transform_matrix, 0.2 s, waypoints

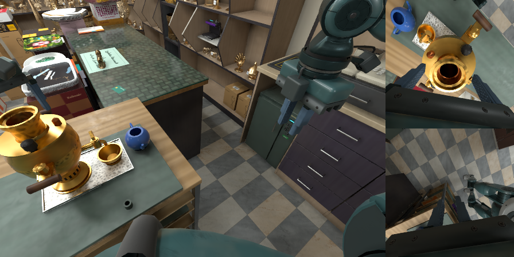R 334 -289 285, 0 0 -100, -99 -10 0, 26. L 505 301 277, 0 2 -100, -71 70 1, 107. Base. Head -13 44. Camera 109 -19 543, 70 -17 -70, -23 -97 0
right matrix: 0.104 -0.995 -0.004 0.334 -0.995 -0.104 -0.003 -0.289 0.002 0.004 -1.000 0.285; gripper: 0.026
left matrix: -0.699 -0.715 0.004 0.505 -0.715 0.699 0.016 0.301 -0.014 0.008 -1.000 0.277; gripper: 0.107
base: 0.000 0.000 0.000
head: -0.234 0.769

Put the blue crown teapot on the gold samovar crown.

right matrix: 0.101 -0.995 -0.008 0.334 -0.995 -0.101 -0.004 -0.289 0.003 0.008 -1.000 0.285
left matrix: -0.698 -0.716 0.013 0.507 -0.716 0.698 0.015 0.297 -0.020 0.001 -1.000 0.315
head: -0.232 0.769
